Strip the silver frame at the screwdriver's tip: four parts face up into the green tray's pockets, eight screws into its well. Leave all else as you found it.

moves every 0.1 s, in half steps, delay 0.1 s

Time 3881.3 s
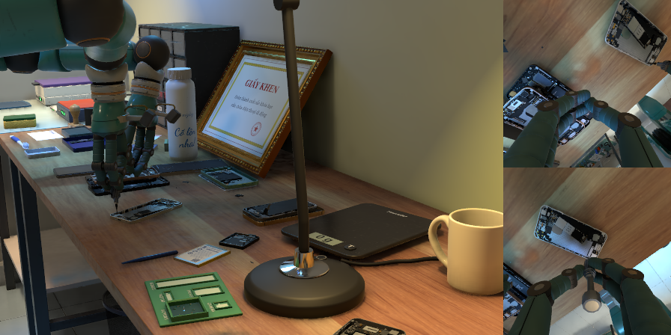C514 R435582550500600500480500402004t500489645i512510646m488511646e446505479 L438584589481595476467471410000t500505645i512497647m488495646e377529624

R500506500
hold
hold
hold
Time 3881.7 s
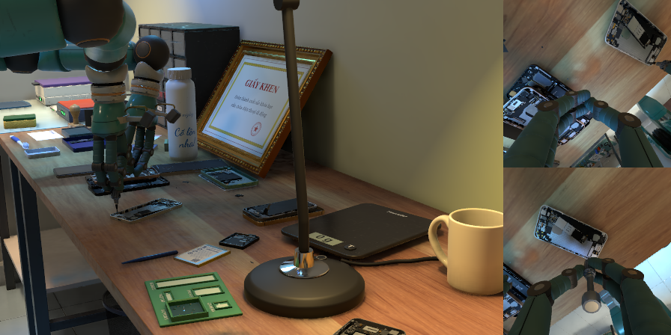C514 R435583550500600500480500402004t500489645i512510646m488511646e446505479 L438584589481595476467471410000t500505645i512497647m488495646e377529624

hold
hold
hold
hold
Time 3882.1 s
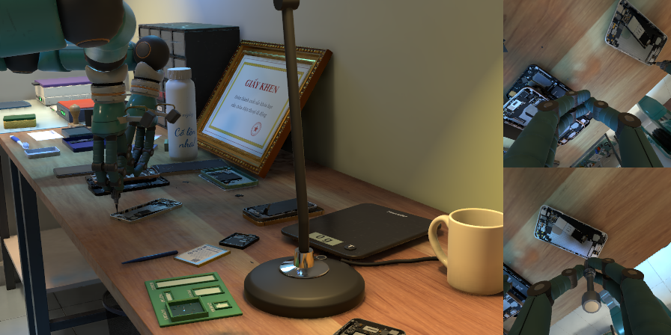C514 R435583550500600500480500402004t500489645i512510646m488511646e446505479 L438584589481595476467471410000t500505645i512497647m488495646e377529624

hold
hold
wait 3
R500500498
R500494498
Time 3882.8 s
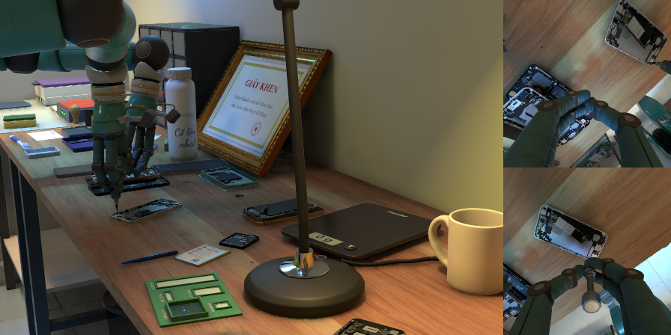C514 R435583550500600500480500402004t500489645i512510646m488511646e446505479 L438584589481595476467471410000t500505645i512497647m488495646e377529624

hold
R498498502
hold
R500502500
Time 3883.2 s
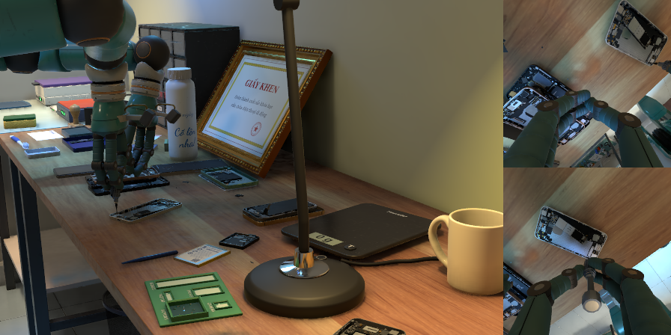C514 R435582550500600500480500402004t500489645i512510646m488511646e446505479 L438584589481595476467471410000t500505645i512497647m488495646e377529624

R500504500
R500504500
R500504500
Re499494504
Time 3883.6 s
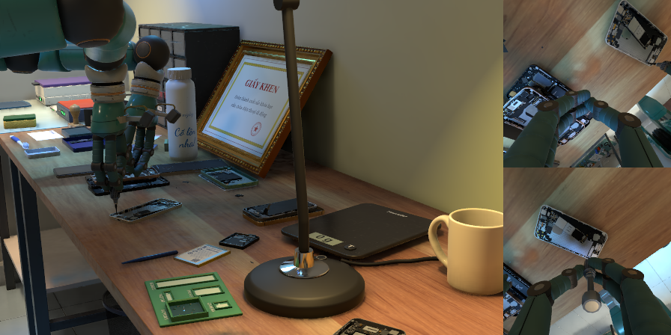C514 R435582550500600500480500402004t500489645i512510646m488511646e446505479 L438584589481595476467471410000t500505645i512497647m488495646e377529624

R500504500
hold
hold
hold
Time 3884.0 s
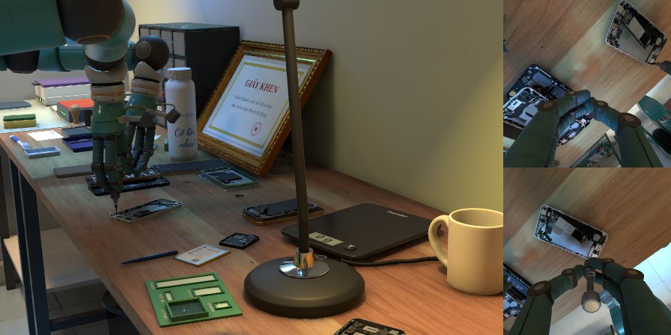C514 R435583550500600500480500402004t500489645i512510646m488511646e446504479 L438584589481595476467471410000t500505645i512497647m488495646e377529624

hold
hold
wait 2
R500500498
R500496498
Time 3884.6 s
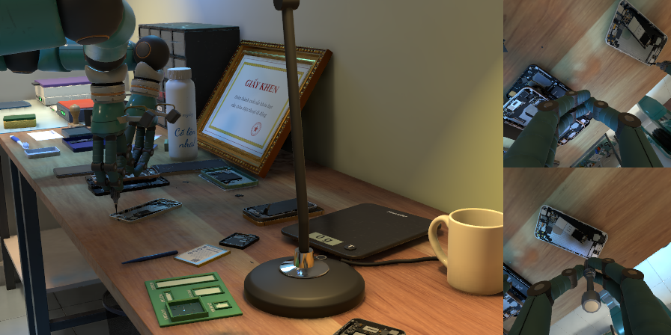C514 R435583550500600500480500402004t500489645i512510646m488511646e446504479 L438584589481595476467471410000t500505645i512497647m488495646e377529624

R500494500
hold
R500498500
R500500498
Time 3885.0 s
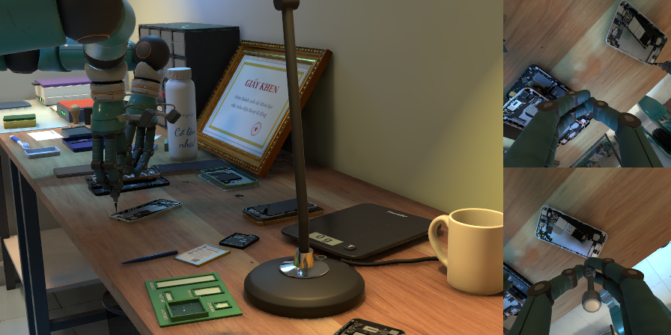C514 R435582550500600500480500402004t500489645i512510646m488511646e446504479 L438584589481595476467471410000t500505645i512497647m488495646e377529624

R500502498
R500504498t500521489m500483492
R500504500
R500504500
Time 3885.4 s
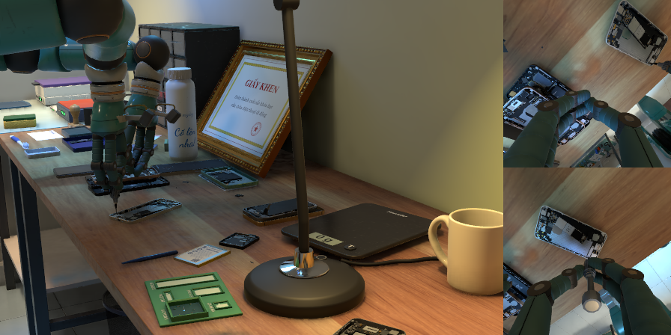C514 R435582550500600500480500402004t500489645i512510646m488511646e446504479 L438584589481595476467471410000t500505645i512497647m488495646e377529624

R500504500
R500504500
hold
hold
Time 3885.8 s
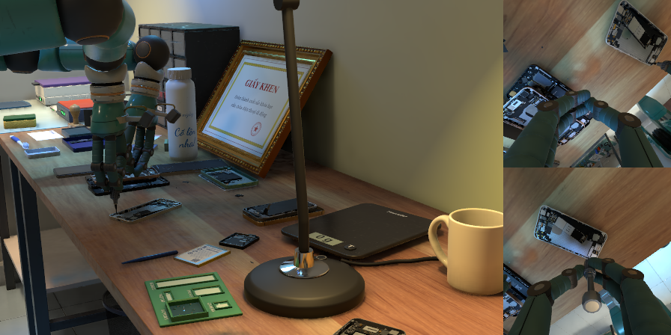C514 R435582550500600500480500402004t500489645i512510646m488511646e446504479 L438584589481595476467471410000t500505645i512497647m488495646e377529624

hold
hold
R500502500
hold
R500500500
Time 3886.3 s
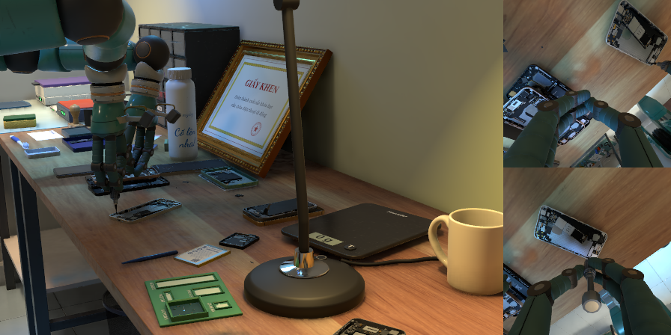C514 R435582550500600500480500402004t500489645i512510646m488511646e446504479 L438584589481595476467471410000t500505645i512497647m488495646e377529624

R500496500
R500492500
R500488500
R500486500500506500500
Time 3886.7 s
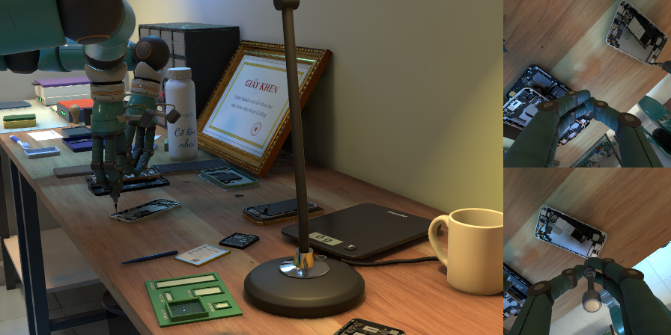C514 R435582550500600500480500402004t500489645i512510646m488511646e446504479 L438584589481595476467471410000t500505645i512497647m488495646e377529624

R500490500500542500500
R502496498500580500500
R502500498500598500500e498492502
R502500498500602500500
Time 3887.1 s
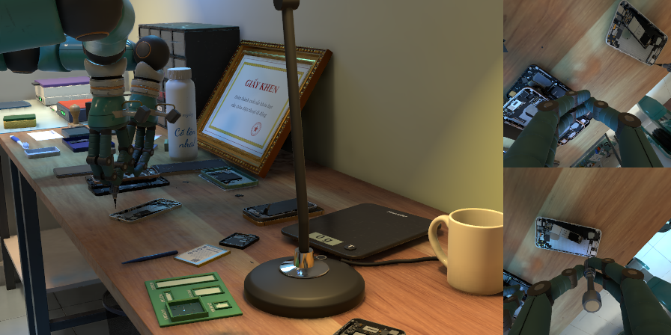C514 R435580549500600500444499417004t500489645i512510646m488511646e446502478 L438584589481595476467471410000t500505645i512497647m488495646e377529624

R502500500500602500500
R502502498500602500500e498492502
R500500498500604500500
R500498498500604500500
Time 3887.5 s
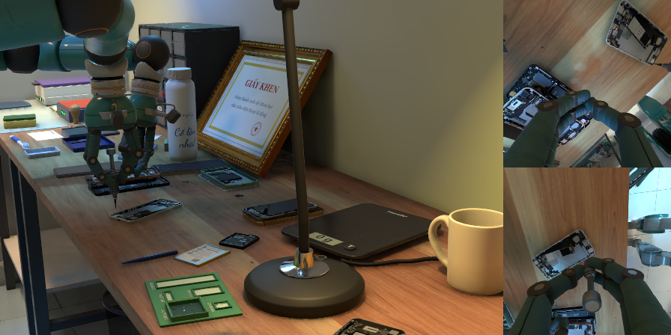C514 R436580549500600499402499478004t500489645i512510646m488511646e446501478 L438584589481595476467471410000t500505645i512497647m488495646e377529624

R499500496500602500500e499492496
R500500498500602498500
R498500498500602498500
R498500498500604500500e498490500
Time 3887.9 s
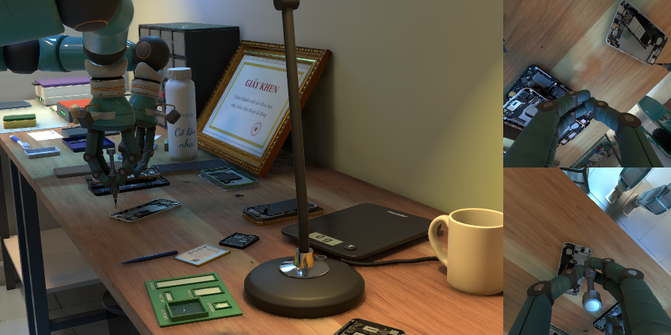C514 R435580549500600499414500551004t500489645i512510646m488511646e446499478 L438584589481595476467471410000t500505645i512497647m488495646e377529624

R498500498502604500500
R498498500502604500500
R498500498500602500500e498492502
R498500500500596500500
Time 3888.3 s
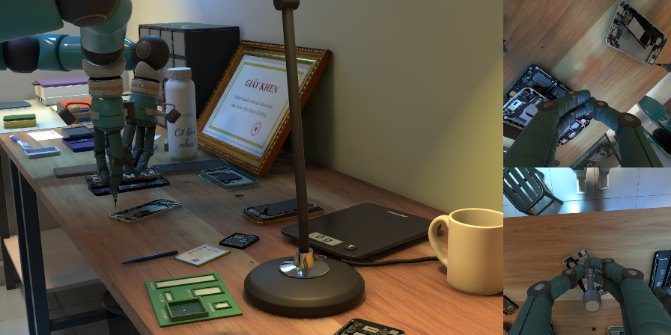C514 R435580548500600500473500596004t500489645i512510646m488511646e445498478 L438584589481595476467471410000t500505645i512497647m488495646e377529624

R498500500500560500500
R500500500500522500500
hold
hold
